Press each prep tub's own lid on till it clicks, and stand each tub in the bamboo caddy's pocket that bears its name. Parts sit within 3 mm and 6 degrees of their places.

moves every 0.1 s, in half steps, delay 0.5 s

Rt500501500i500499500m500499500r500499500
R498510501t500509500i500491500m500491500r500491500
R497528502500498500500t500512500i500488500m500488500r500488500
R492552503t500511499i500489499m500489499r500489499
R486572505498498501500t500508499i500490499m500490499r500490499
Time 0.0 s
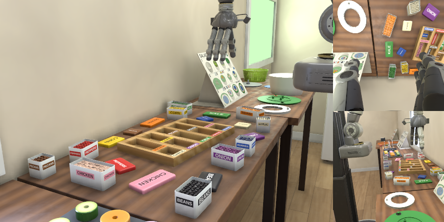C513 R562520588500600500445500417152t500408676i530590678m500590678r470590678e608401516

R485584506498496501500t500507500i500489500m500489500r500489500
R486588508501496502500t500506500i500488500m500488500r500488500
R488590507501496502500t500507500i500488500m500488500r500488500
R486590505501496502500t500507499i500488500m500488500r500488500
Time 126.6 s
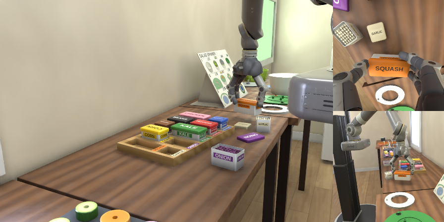C513 R579561566498600502434497575109t500437675i530535676m500569677r470568677e568435485

R419498433500496500500
R419498433497496500500
R420498435497496500500
R419500433500496500500e472490449
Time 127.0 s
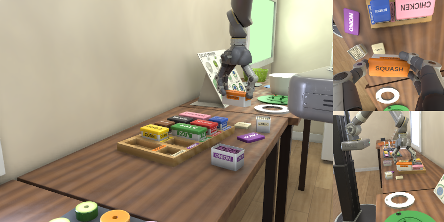C513 R566554555498600502432498574109t500437675i530535676m500569677r470568677e562428475

R420500432500496500500e472492449
R420498432498494501500e474492452
R420498435e476494453
R420500435500496500500
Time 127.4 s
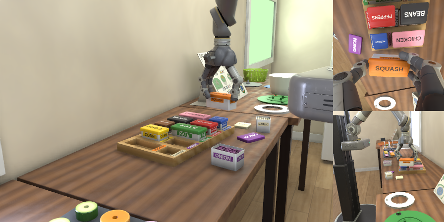C513 R547553540499600501430498571109t500437675i530535676m500569677r470568677e556423463

R420500435500496500500
R420498435500496500500
R421498434500496500500
R420500432498496501500
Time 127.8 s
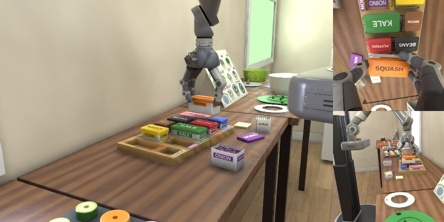C513 R527553523498600501427498569109t500437675i530535676m500569677r470568677e549421449

R419500433498494501500
R420500435
R421500434500496500500e472514456
R423504435500496500500
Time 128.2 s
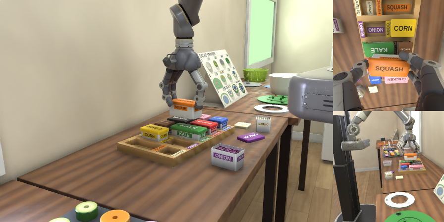C513 R512553510499600502426498567109t500437675i530535676m500569677r470568677e545420442

R426510440501496502500
R443518453
R462522468500498500500
R482514486
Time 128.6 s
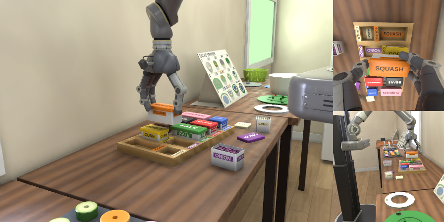C513 R491553493499600501423498564109t500437675i530535676m500569677r470568677e539423430

hold
hold
R500496500
R499502498
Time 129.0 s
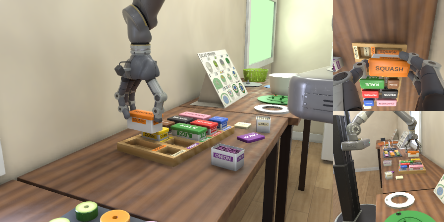C513 R479557483499600501422498563109t500437675i530535676m500569677r470568677e534426425

R503524498500498500500
R509546498
R507550500
R503542500
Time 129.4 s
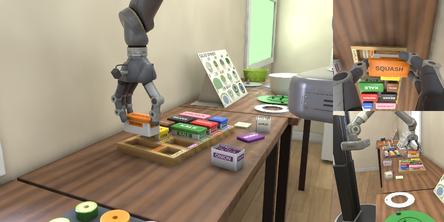C513 R478558482498600501422498562109t500437675i530535676m500569677r470568677e533428425

R501536502
R500532500t500536496m500473500r500475500
R500518500t500512500m500491501r500491501
Rt500499500i500501500m500501500r500501500
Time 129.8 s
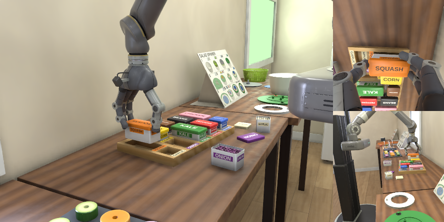C513 R479566482499600501421498562109t500437675i530535676m500569677r470568677e530431427

R500500497t500498500i500502500m500502500r500502500
Rt500497500i500504500m500503500r500503500
R500500500t500497500i500505500m500504500r500503500
Rt500490500i500521501m500510500r500510500
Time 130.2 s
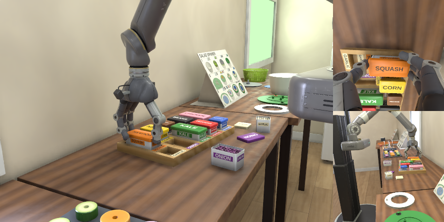C513 R479573482499600501421498562109t500436675i530535676m500569677r470569677e528435428

Rt500492501i500530502m500507501r500507501
Rt500495501i500527501m500501501r500502501
Ri500516500m500495501r500496501
Rt500501500m500493500r500493500
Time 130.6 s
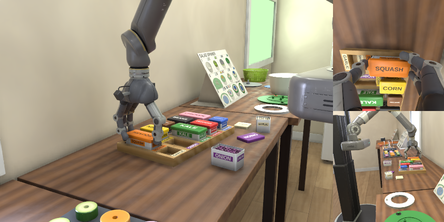C513 R479573482498600501421498562116t500433675i530538676m500573677r470572677e528435428

Rm500494500r500494500
hold
Ri500501500
hold
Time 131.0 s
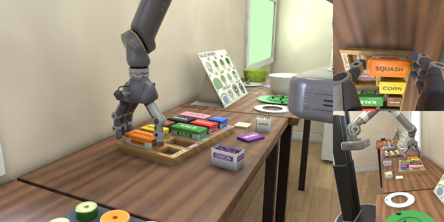C513 R479573482498600501421498562128t500426676i530568678m500577678r470577678e528435428

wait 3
R503498500
hold
hold
R500500500
hold
R500496500
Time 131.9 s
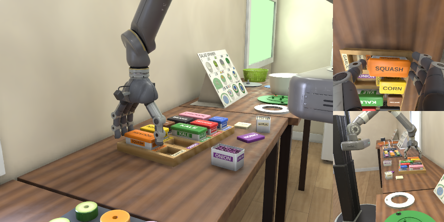C513 R479573482499600501421498562121t500427676i530571678m500572678r470572678e528435428

R500480500e505492489
R506464501t500504500i500497500m500495500r500495500
R530462508500502500500t500511500i500489500m500487500r500487500
R559468519500506500500t500511500i500489500m500487500r500487500
R585482527500510500500t500509500i500489500m500487500r500487500
R596494529500510500500t500506500i500489500m500487500r500487500
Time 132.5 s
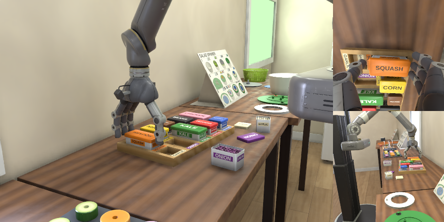C513 R479571482498600501421498562121t500427676i530571678m500572678r470572678e528434427

R600500528499510498500t500505500i500488500m500487500r500487500
R600500528499512498500t500506500i500488500m500488500r500488500
R601500530499512498500t500508500i500488500m500495500r500495500e533478521
R601500530500512500500t500510500i500495500m500495500r500495500e532480524
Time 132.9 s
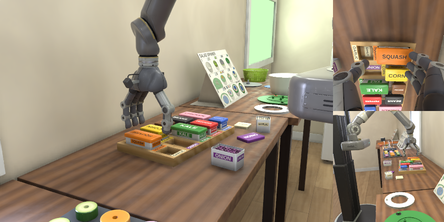C513 R491564485498600502424497565098t500437676i530560678m500558678r470558678e535426428

R601500530500512500500t500510500i500495500
R601500530499510498500t500511500i500498500
R600500531500510497500t500509499i500493499m500494500r500494500
R601500533502512499500t500502500i500499500m500499500r500499500
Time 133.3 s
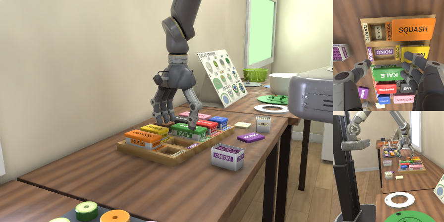C513 R513564492498600501430498571079t500443676i530546678m500545678r470545678e543419434

R601498530500512500500t500507499i500497500m500496500r500496500
R601500530499512498500t500501500i500502500m500501500r500502500
R600506531499512498500
R593512529500510497500m500502500r500502500e524504539
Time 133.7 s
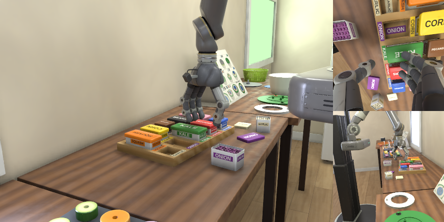C513 R536564499498600501436498577064t500454676i530541678m500541678r470541678e552415441

R575520522502508499500e514510537
R549522513500506500500e510512535
R525514507
hold
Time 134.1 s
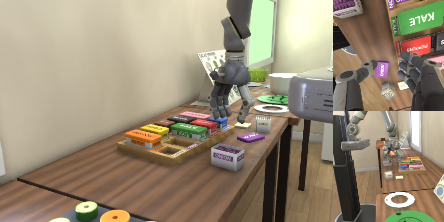C513 R558564506498600501444498583059t500457675i530540678m500540678r470540678e561413450

R500500500
hold
hold
hold
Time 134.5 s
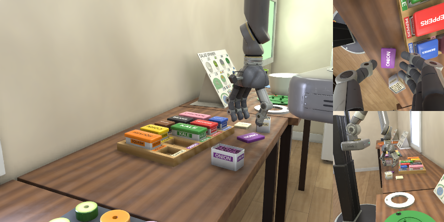C513 R570568509498600501447498585061t500457676i530541678m500541678r470541678e564415457

R500522500
R498544501
R498554504
R498554501
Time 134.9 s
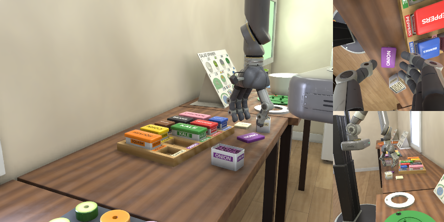C513 R570568509499600501447498585061t500457676i530541678m500541678r470541678e564415457

R499546498
R500532500t500504500i500496500m500496500r500496500
R500516500t500512500i500488500m500488500r500488500
R500510500
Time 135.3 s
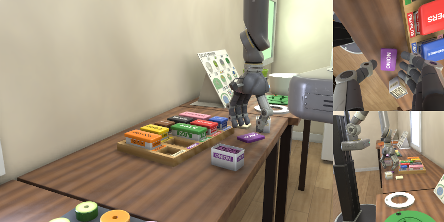C513 R570576510499600501447499585061t500457676i530541678m500541678r470541678e562420464

Ri500489500m500490500r500488500
Rt500502500i500501500m500501500r500501500
Rt500505499i500500499m500500499r500500499
Ri500501499
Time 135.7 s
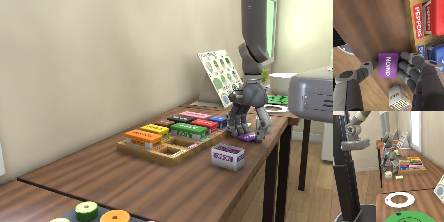C513 R570583509499600501447499585056t500458675i530538678m500537678r470538678e562424469

R500508503
R500494503
R498472501
R495438496503504500500i500498500m500498500
R488416487503512500500r500498500
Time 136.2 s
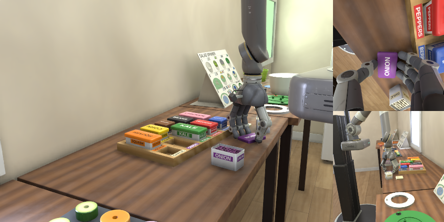C513 R570583509500600500447499585052t500459676i530534678m500534678r470534678e562424469

R474420475500522500500
R465438466497530500500
R462460461499536498500e477482428
R461480457499538498500e472492439
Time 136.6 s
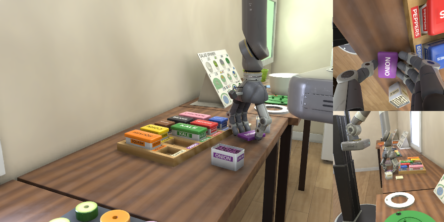C513 R570579509499600501448499585052t500459676i530535678m500535678r470535678e562422467

R461494454499538498500e475498449
R463500453500536500500e478500454
R464500447498536501500
R464500444498536501500
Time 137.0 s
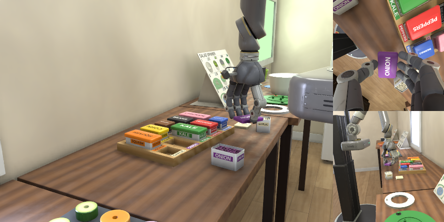C513 R563562502499600502468498595052t500459676i530534678m500535678r470535678e561411446

R467500445497536500500
R467500445497536500500
R469500441500536500500
R471500440500536500500
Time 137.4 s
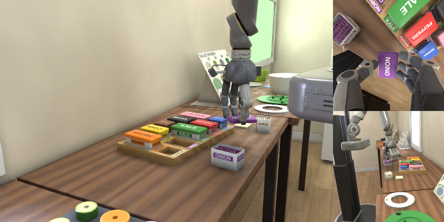C513 R556561493500600502493498600052t500459676i530534678m500535678r470535678e557411437

R472500439498536501500
R477502438498538501500e495502439
R479504438500536500500e494506438
R481510437500534500500
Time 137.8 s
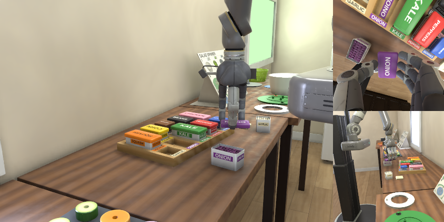C513 R547561479500600501524499597052t500459676i530534678m500535678r470535678e553411423

R486518451498528501500
R492524466498520501500
R495516484
R498504494500502500500
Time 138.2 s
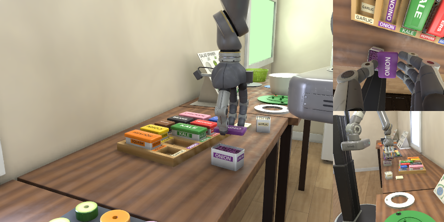C513 R542562465500600501551499586052t500459676i530534678m500535678r470535678e552411409

R502500499
hold
R500502500
R498514501500502500500
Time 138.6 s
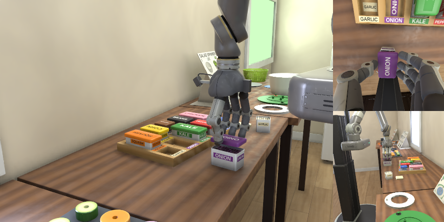C513 R540566457500600500564500577052t500459676i530534678m500535678r470535678e550413404

R500528503500504500500
R501530504
R500524503
R500516500503500498500
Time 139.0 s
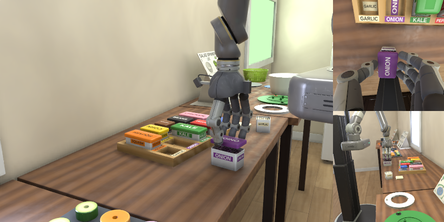C513 R540566457500600500564500577052t500459676i530534678m500535678r470535678e550413404

R499512498508500494500
hold
hold
hold
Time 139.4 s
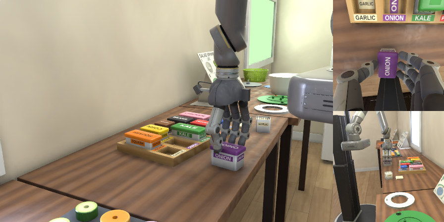C513 R540572457500600500565500576052t500459676i530534678m500535678r470535678e544417408

hold
Rt500508498i500496499m500496499r500496499
Rt500521495i500489498m500489498r500489498
Rt500535488i500482495m500481495r500481495
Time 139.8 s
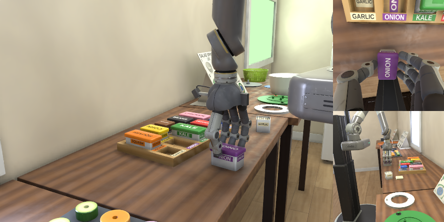C513 R539573457503600504565495576052t500459676i530535678m500535678r470535678e542419404

Rt500542484i500478494m500477494r500477494
R500504500i500478494
R500518500500500497500t500541483i500477493m500476493r500476493
R501532502
R503532500500500500500t500541484i500477494m500477494r500477494
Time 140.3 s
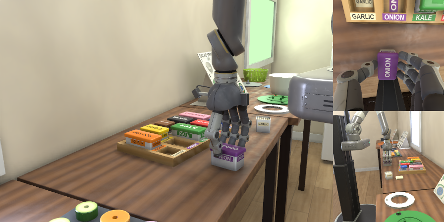C513 R539573457503600504565495576050t500461675i530534678m500534678r470534678e542419404

hold
hold
R500508500
R500498500t500532489i500483496m500483496r500483496
R500498500t500511498i500494499m500494499r500494499
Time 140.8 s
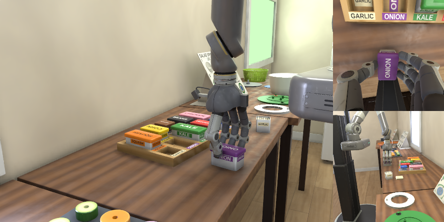C513 R539575457504600504565494575049t500461675i530533677m500533677r470534677e540420405

Rt500499500i500500499m500500499r500500499
Rt500498500i500502500m500502500r500502500
Rt500498500i500502500m500502500r500502500
hold
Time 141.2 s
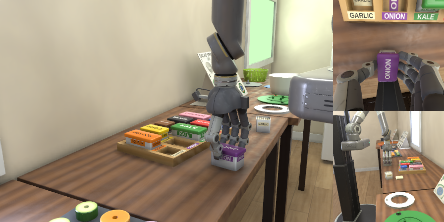C513 R539575457503600504565495576049t500462675i530533677m500534677r470534677e541420405

R500498500t500499500i500501500m500501500r500501500
R499492498500498500500
R499488498
R500492497500498500500t500501500
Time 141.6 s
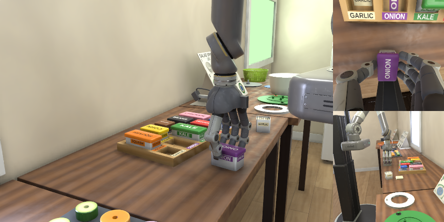C513 R539575457503600504565495575054t500458675i530536677m500536677r470536677e541420405

Rt500502500
R500500500
Rt500503501i500497501m500497501r500497501
Rt500511501i500490501m500490501r500489501
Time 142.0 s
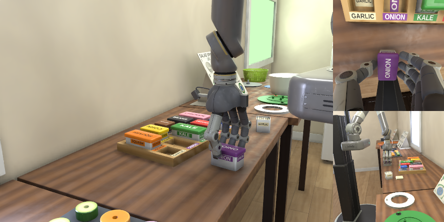C513 R539574457503600504565495576056t500458675i530537677m500537677r470537677e542419404

Rt500506500i500497500m500497500r500497500
Rt500522494i500490497m500490497r500490497
Rt500538485i500483494m500482494r500483494
Rt500541483i500480494m500479494r500479494
Rt500542482i500476493m500476493r500476493
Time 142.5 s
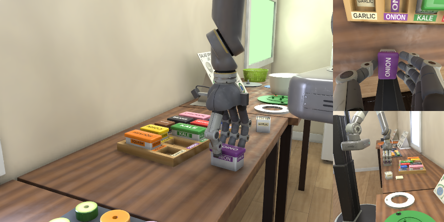C513 R539573456503600504564495576054t500459675i530537678m500537678r470537678e542419404

Rt500541483
hold
hold
R500480503
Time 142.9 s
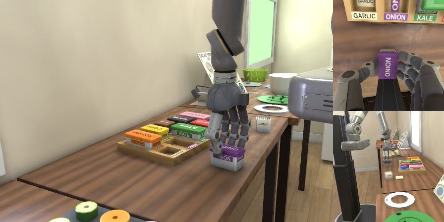C513 R539573456503600504564495576049t500462675i530535678m500535678r470535678e542419404

R498456504
R487434512
R470424527
R450436547499498498500
R435454563
R426476572502498499500e451532514
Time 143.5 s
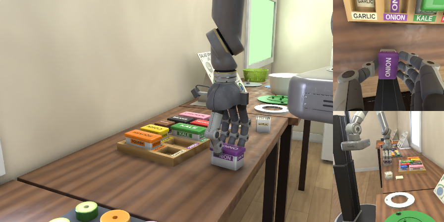C513 R539570457503600504564495576049t500463675i530535678m500535678r470535678e546416402

R423492571e441542524
R425502570500498500500e440544537
R428508568e446544542
R443514554501498502500e457538536
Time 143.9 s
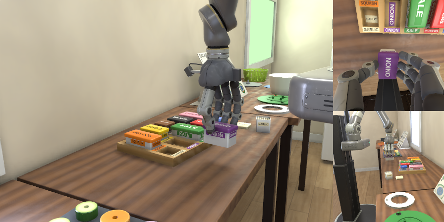C513 R531556464503600504564495577049t500463675i530535678m500535678r470535678e549415399

R463518537e470530527
R483512517e483516515
R495502504
hold
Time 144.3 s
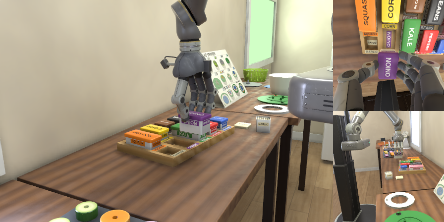C513 R516554478504600504563494578049t500463675i530535678m500535678r470535678e539422404

hold
hold
R501522502
R501544502500498500500
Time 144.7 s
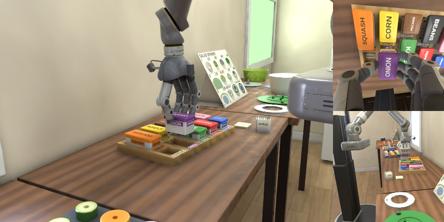C513 R507558487504600504562494578049t500463675i530535678m500535678r470535678e531429410

R498548501
R497542500
R502536499
R502530499t500532489i500482495m500482495r500482495
